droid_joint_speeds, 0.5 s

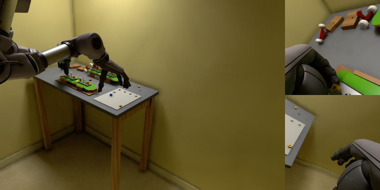R joints -36 30 139 9 -65 24, 306 -329 1006, 0 0 -100, 100 0 0, 96, tips 15 -12 123, 26 105 124, 5 106 125, -16 106 122, -40 102 103. L joints -11 -2 92 -39 -74 83, 353 356 848, -1 0 -100, -27 -96 0, 13, tips 15 -32 124, 22 -60 125, 5 -60 126, -11 -40 66, -27 -37 59. Torso joints 764. Base. Camera -116 -1002 1348, 61 67 -43, 77 -64 8

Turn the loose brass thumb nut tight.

[0.00, 0.00, 0.00, 0.00, 0.00, 0.00, 0.00, 0.000, 0.000, 0.000, 0.000, 0.000, 0.000, 0.000, 0.000, 0.000, 0.000, 0.000, 0.000, 0.000, 0.000, 0.000, -0.28, 0.21, 0.27, 0.50, 0.65, -1.08, 1.00, 0.002, -0.021, -0.007, -0.001, 0.009, -0.003, 0.000, 0.009, -0.004, 0.000, 0.000, -0.004, 0.000, -0.002, -0.003, 0.000, 0.000, 0.000, 0.000]
